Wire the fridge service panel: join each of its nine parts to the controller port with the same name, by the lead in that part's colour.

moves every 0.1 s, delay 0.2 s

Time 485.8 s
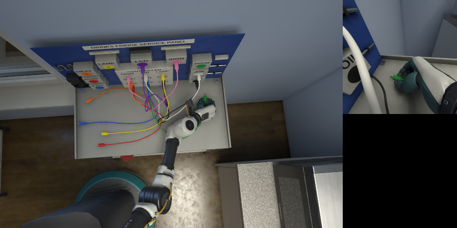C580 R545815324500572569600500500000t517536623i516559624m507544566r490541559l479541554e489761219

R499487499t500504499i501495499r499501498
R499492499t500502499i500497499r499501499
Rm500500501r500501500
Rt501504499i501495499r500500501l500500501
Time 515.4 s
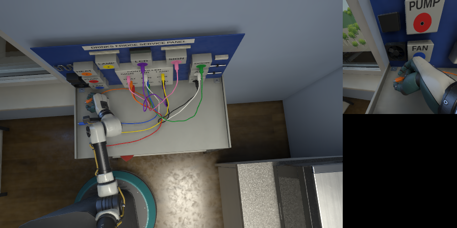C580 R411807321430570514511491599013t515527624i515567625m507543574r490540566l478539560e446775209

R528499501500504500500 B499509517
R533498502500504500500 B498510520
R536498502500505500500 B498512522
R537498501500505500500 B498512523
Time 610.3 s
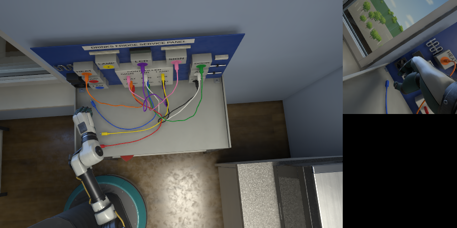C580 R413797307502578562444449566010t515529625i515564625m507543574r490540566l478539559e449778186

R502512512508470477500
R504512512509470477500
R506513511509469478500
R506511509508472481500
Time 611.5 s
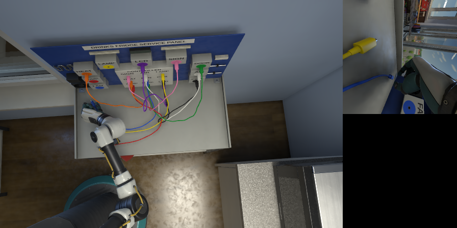C580 R416808317485561578402500481010t515529625i515564625m507543574r490540566l478539559e467768210

hold
hold
hold
hold
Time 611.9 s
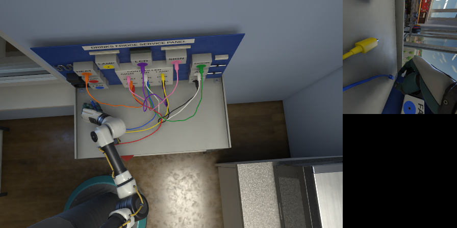C580 R416808317484561577402500480010t515529625i515564625m507543574r490540566l478539559e467767210

hold
R500498500
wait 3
R499500502500495500500
R499503504500489500500
R499505504500487500500
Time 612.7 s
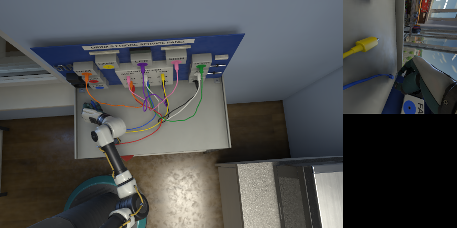C580 R416808317484561577402500480010t515529625i515564625m507543574r490540566l478539559e468767210

R499508503500488500500
R499511501
R499512500
R498510499
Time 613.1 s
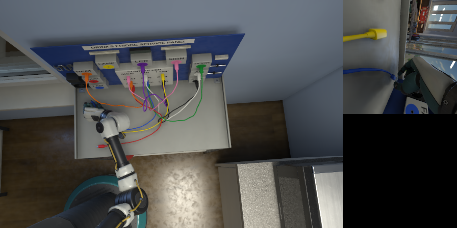C580 R416810318474561575406500467010t515529625i515564625m507543574r490540566l478539559e467765216

R499505499
R500502499
hold
hold
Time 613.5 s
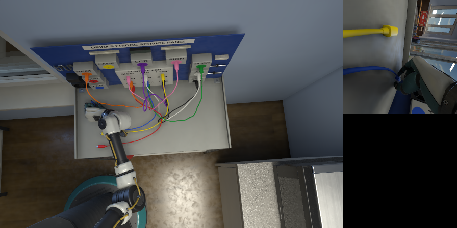C580 R415815319471561574407500463010t514529625i515564625m507543574r490540566l478539559e465765218

Rt501506500i500496501
R500502499
Rt501506500i501495500
R500503499499500499500t500505500i501492499
Rt500505500i501491499
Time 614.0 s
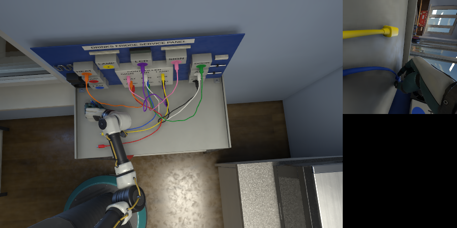C580 R415815319471561574407500463006t515533625i515563626m507543574r490540566l478539559e465765218

hold
Rt501509497i502488496m500500499l500500499
Rt503519492i504480491m500500497r500500497l500500497
Rt504526488i506472486l501500497
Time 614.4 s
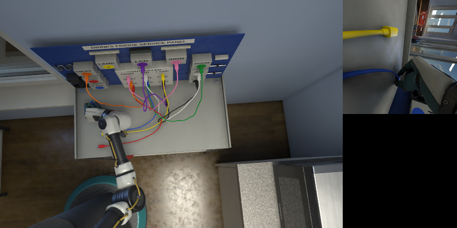C580 R415815319470561574407500463001t514535625i515561627m507543574r490540566l478539559e465765218

Rt503523489m500500497
Rt502522490m500500497r500500497l501501498
Ri505472488m500500497l501501498
Rm500500497r500500497l500500498
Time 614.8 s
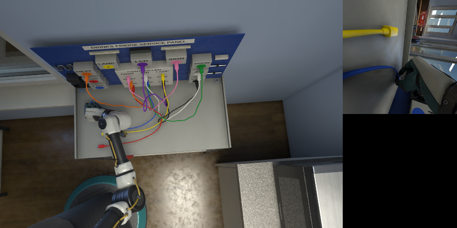C580 R415815319470561574407500463000t515539624i515561626m507543571r490540563l479539557e465765218

Rm500500497r500500497l500500498
R501500499
R501496498500501498500t503522491m500500497r499501497l500501498
R500491498500502495500
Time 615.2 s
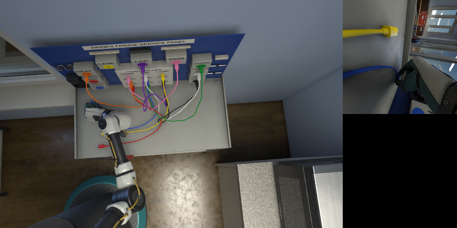C580 R415815319470561574407500463000t515539623i516561626m507544568r491540560l479540554e465765218

R498488497501503491500
R497485497503505487500t502516494i502478491m500501498r500501499l500501498
R498485497504507483500t502509497i501485495
R499485498505508481500t502510497r500501499
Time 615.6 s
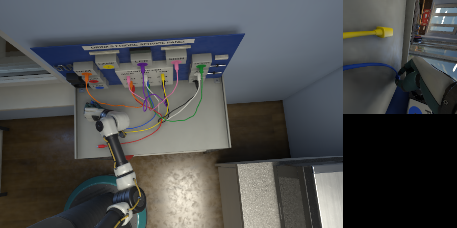C580 R415812319476562574406505465000t515538624i517560626m507544565r490541557l478541552e465766216

R501485499505509480500t502513495i503483494r500502499
R503486500506509479500t501512496i503486495
R503487501506510479500t501515495i503484494
R504487501505510478500t501517494i503482493
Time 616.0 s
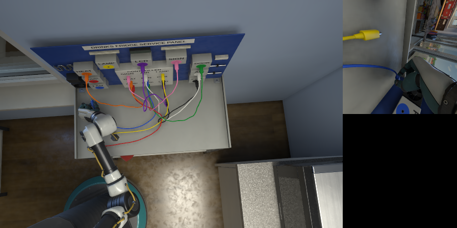C580 R416808318495562579407526474001t515536624i516559626m507545563r490542556l478542551e458771211

R505487502505510478500t502520493i503479492
R506487503505509479500t502522491i503477490
R506488504505509480500t503524490i504475488
R507489505504508481500t503524490i501473487
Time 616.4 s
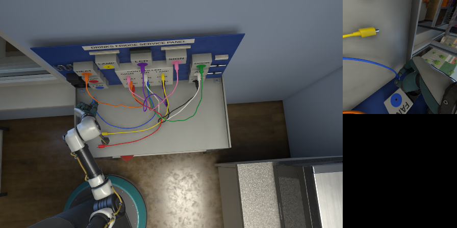C580 R419802319525552582418556490000t515537624i517559626m507545563r490543556l478542550e443775209

R508489507504506485500t507523490
R508490509503504490500t508521492i502476490
R507492511501502495500t507514496i501484494m500501499
R505495509t505511497i500487496
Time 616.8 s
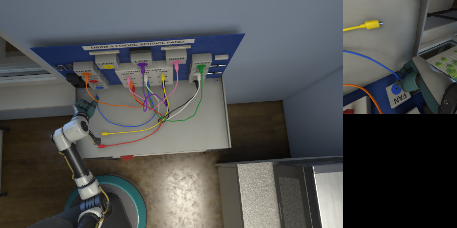C580 R423798321545539581434575501000t512538624i517559626m507545563r490543556l478542550e432776210

R503497505i501487495
R501498501
Rt500512496
hold
